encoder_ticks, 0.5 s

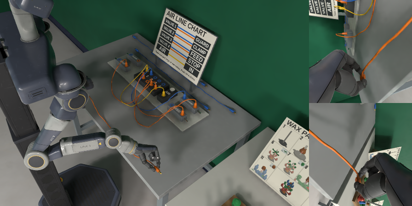R joints -5 -35 30 123 -5 -39 -36, 306 -439 932, 9 -73 -68, 99 15 -3, 2, tips 15 36 123, 17 60 125, 6 46 62, -10 44 55, -22 43 50. L joints -29 -30 -23 121 -67 -98 31, 236 224 923, -8 72 -69, -100 -9 2, 2, tips 15 -36 123, 16 -60 125, 7 -45 62, -10 -43 56, -22 -42 51. Torso joints 676. Base. Camera -66 -998 1980, 39 60 -70, 85 -53 1
1997,1655,2391,3442,1990,1608,1639,2,15,36,123,17,60,125,6,46,62,-10,44,55,-22,43,50,1718,1706,1789,3424,1290,933,2402,2,15,-36,123,16,-60,125,7,-45,62,-10,-43,56,-22,-42,51,676,0,0,2048

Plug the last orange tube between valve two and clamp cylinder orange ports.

1874,1888,2510,3588,2111,1163,1563,0,19,62,112,20,35,112,6,46,63,-11,43,55,-21,42,51,1811,1813,1920,3633,1531,951,2131,0,18,-59,114,20,-36,114,7,-45,63,-10,-43,55,-21,-41,51,676,0,0,2048
